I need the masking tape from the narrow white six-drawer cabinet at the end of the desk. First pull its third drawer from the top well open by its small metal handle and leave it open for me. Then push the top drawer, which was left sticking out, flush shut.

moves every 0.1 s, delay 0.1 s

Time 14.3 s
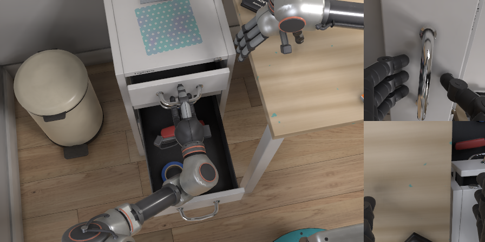C568 R552739400500600500402500482126t500425645i523574647m500574647r477574647e632692372 L498781387481503598500400503040t500530645i523472647m500472647r477472646e450746280

L496500519
L497500513
L498500508
L499500506
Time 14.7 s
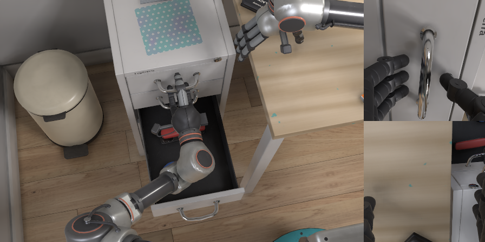C568 R552739400500600500402500482126t500425645i523574647m500574647r477574647e632692372 L497781394481503598499400503040t500529645i523472647m500472647r477472646e452746285

hold
Lt500501500
hold
hold
L501501498
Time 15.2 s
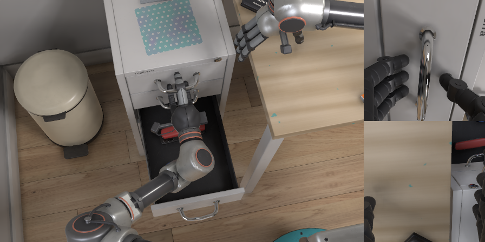C568 R552738400500600500402500482126t500425645i523574647m500574647r477574647e632692372 L497781395481503598500400503040t500529644i523472647m500472647r477472646e452746285

L502501492
L504500480
L506499470t500503501i500497500m500497500r500497501
L507498461t500509500i500491500m500492499r500491500
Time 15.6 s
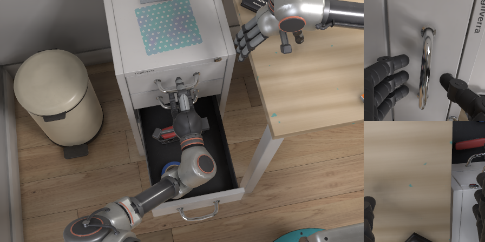C568 R552739400500600500402500482126t500425645i523574647m500574647r477574647e633692372 L498781389481504598499400504040t500530645i523472647m500472647r477472646e451746283

L508495456t500514500i500486500m500486500r500486500e493492479
L509491454t500517500i500483500m500483500r500483500e493490479
L509488456t500519500i500482500m500482500r500482500e494491479
L507488461t500520500i500482500m500482500r500482500e495491481
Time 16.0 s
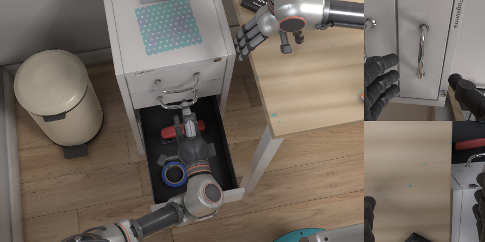C568 R552739400500600500402500482126t500425645i523574647m500574647r477574647e632692372 L501778372481504598499400504065t500541645i523459647m500459647r477459647e448743274

L506489468t500521500i500482500m500482500r500482500
L504492478t500521499i500482499m500482499r500485500
L503495487t500517499i500485499m500485499r500484499
Lt500512499i500490499m500489499
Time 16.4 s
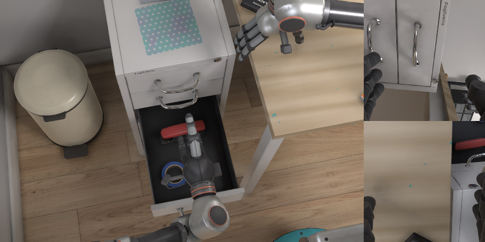C568 R552739400500600500402500482126t500425645i523574647m500574647r477574647e632692372 L504774357481504598499400504116t500568645i523434647m500434647r477435647e446739267

L500500499t500506500i500495500
Lt500502500r500498500
hold
hold
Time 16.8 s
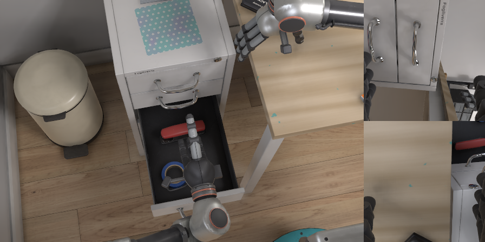C568 R552739400500600500402500482126t500425645i523574647m500574647r477574647e632692372 L504773356481504598499400504126t500576645i523426646m500425646r477426646e446739266

hold
hold
hold
hold
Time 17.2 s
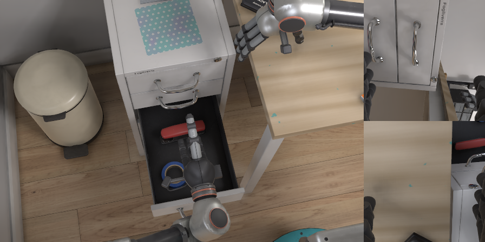C568 R552739400500600500402500482126t500425645i523574647m500574647r477574647e632692372 L504773356481504598499400504126t500576645i523426647m500425646r477426646e446739266

hold
hold
hold
hold
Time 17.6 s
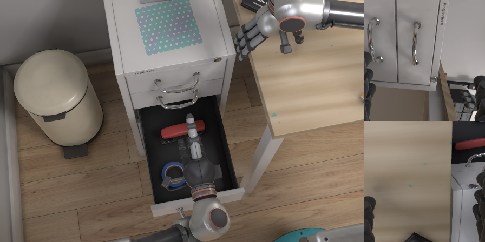C568 R552739400500600500402500482126t500425645i523574647m500574647r477574647e632692372 L504773356481504598499400504126t500576645i523426647m500425646r477426646e446739266

done
